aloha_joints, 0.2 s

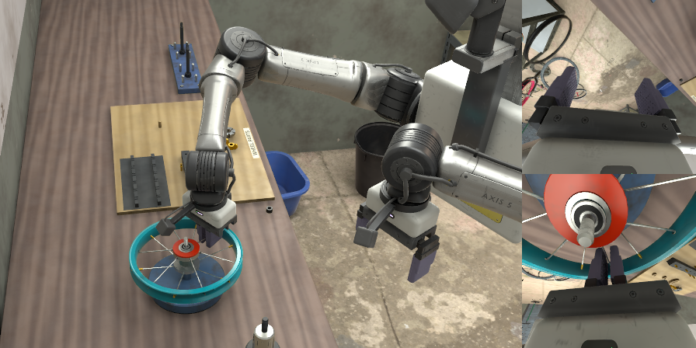R joints 110 38 -116 91 -73 83 35, 561 -241 935, -9 -7 -99, 21 -98 5, 8. L joints 122 32 -98 94 118 -97 62, 500 135 1140, 0 0 -100, 0 -100 0, 94. Torso joints 223. Base. Camera 1157 561 1830, -54 -60 -60, -77 64 5
[2.135, 0.557, -1.712, 1.642, 2.058, -1.699, 1.082, 1.00, 1.918, 0.660, -2.032, 1.583, -1.276, 1.450, 0.617, 0.09, 0.223, 0.000, 0.000, 0.000]

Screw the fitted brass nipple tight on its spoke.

[2.135, 0.557, -1.712, 1.642, 2.058, -1.699, 1.083, 1.00, 1.983, 0.484, -2.181, 1.616, -1.471, 1.603, 0.920, 0.10, 0.223, 0.000, 0.000, 0.000]
